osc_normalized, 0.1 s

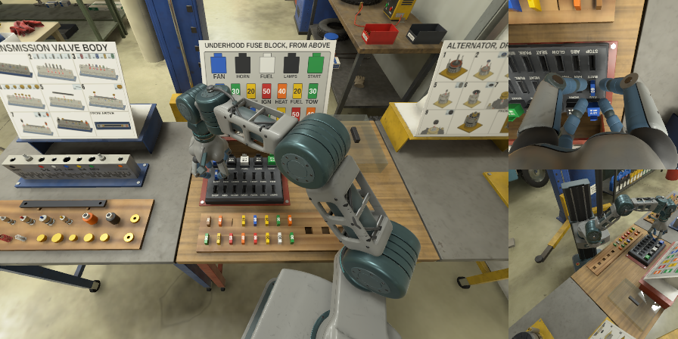R 303 512 98, 1 1 -100, 29 96 1, 36, tips 0 -28 157, 27 0 157, 0 27 157, -27 0 157. Base. Head 29 54. Camera 4 199 676, 51 28 -81, 48 -88 0

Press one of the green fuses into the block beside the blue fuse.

[-0.113, -0.057, 0.008, -0.005, 0.012, 0.002, 0.66, 0.000, -0.008, 0.008, 0.037, 0.000, 0.013, 0.000, 0.025, 0.015, -0.040, 0.000, 0.015, 0.000, 0.000, 0.000, 0.000, 0.000]
